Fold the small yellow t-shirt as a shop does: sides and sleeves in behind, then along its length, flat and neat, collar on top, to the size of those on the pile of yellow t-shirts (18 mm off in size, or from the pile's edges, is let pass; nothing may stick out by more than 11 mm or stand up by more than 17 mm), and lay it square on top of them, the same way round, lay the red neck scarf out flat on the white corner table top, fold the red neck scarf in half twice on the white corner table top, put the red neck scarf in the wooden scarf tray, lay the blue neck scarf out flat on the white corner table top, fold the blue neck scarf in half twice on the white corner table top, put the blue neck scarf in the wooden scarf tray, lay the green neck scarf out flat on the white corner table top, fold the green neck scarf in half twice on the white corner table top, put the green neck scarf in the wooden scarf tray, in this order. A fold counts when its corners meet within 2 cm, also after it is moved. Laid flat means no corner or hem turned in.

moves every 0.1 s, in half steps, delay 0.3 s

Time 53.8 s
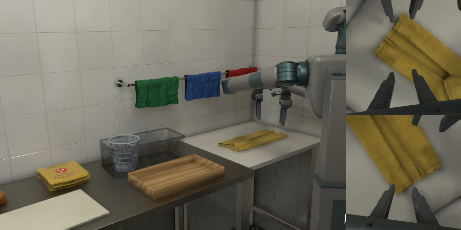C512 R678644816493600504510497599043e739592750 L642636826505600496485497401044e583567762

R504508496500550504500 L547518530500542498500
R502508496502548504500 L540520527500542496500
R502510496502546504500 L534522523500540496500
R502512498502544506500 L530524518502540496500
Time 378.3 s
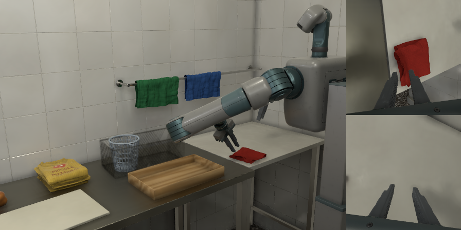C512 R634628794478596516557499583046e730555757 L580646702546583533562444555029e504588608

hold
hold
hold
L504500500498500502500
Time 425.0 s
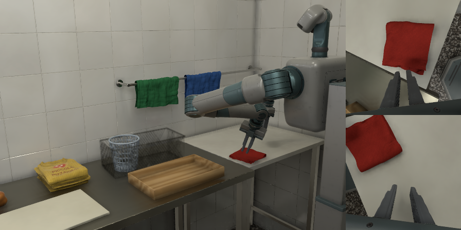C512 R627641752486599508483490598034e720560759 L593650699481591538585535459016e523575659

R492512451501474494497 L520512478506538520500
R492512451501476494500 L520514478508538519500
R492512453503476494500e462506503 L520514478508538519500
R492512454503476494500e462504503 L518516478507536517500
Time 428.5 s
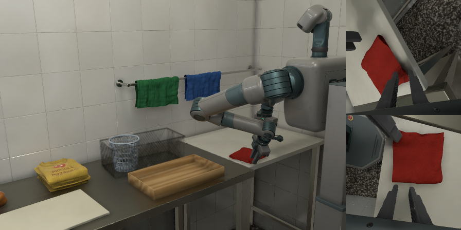C512 R623649725494600507437491577028e700566760 L603661696488581558516559421025e531580664

hold
hold
L500496498
L500492498
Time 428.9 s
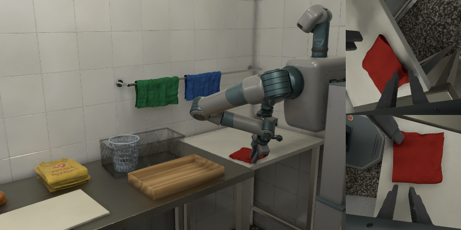C512 R623649725494600507437491577028e700566760 L603662697488581558516559421025e531580665

L500490498
L500488498500500500494
L500488500
L500490500
L500492498
hold
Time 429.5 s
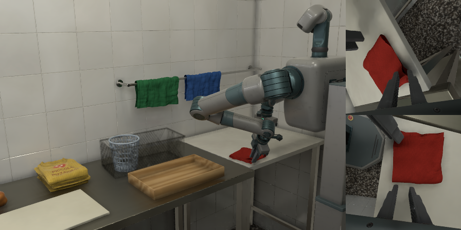C512 R623649725494600507437491577028e700566760 L603661697488581557516559421021e531579665

hold
L500498498500500500493
hold
L500498496
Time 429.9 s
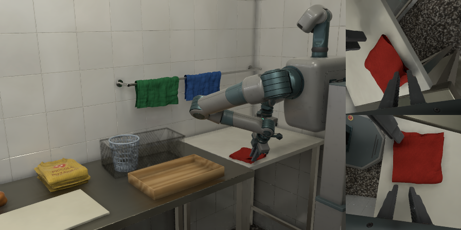C512 R623649725494600507437491577028e700566760 L603659698488581557516559421019e531578665

hold
L502498496500500500488
L501500494
L503502492
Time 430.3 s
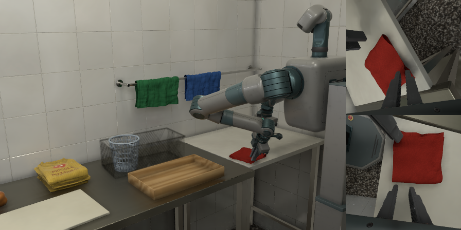C512 R623649725494600507437491577028e700566760 L603659698488581557516559421012e531578665

L501502492
hold
hold
hold
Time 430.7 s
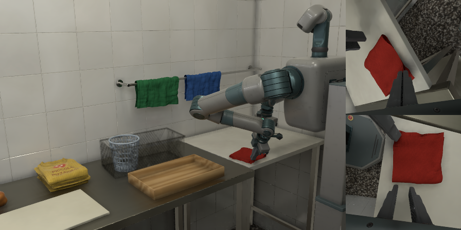C512 R623649725494600507437491577028e700566760 L603659697488581557516558420001e531579665

L498494498
L496492496
L492490497
L488492495
L484494497e485484493
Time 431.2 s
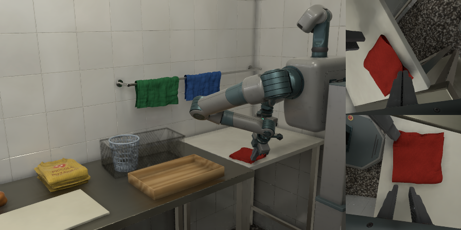C512 R623649725494600507437491577028e700566760 L603660697488581557516558420001e531579665

L482498498e483484491
L482498498e483484491
L486500497e485488491
L490498497
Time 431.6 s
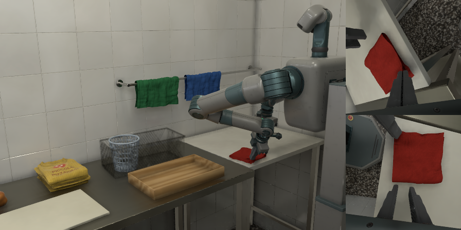C512 R623649725494600507437491577028e700566760 L601658696488581557516558420001e529577664

hold
hold
hold
hold
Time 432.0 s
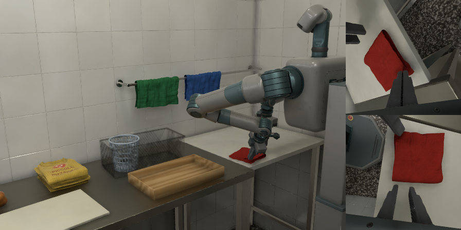C512 R623649725494600507437491577028e700566760 L599658696489581557516558420001e527576663

R498504496500498498500
R498510496498496496500
R496518494496494494500
R496524494494494495500
R494528495494494495500
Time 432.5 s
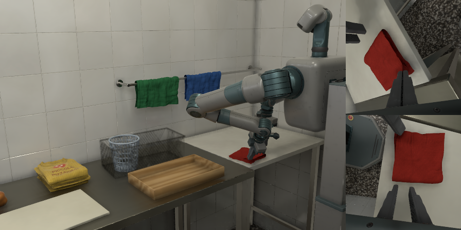C512 R623649725494600507437491577028e700566760 L598658696488581557516558420001e527575663

R496528494494494495500
R496524494494494495500
R496520494496494496500
R496516496
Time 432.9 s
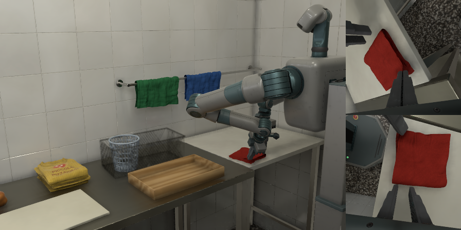C512 R622653725497600503434496575028e698567759 L598658696488581557516558420001e527575663

R498514498
R500512498
R502514500
R502516498
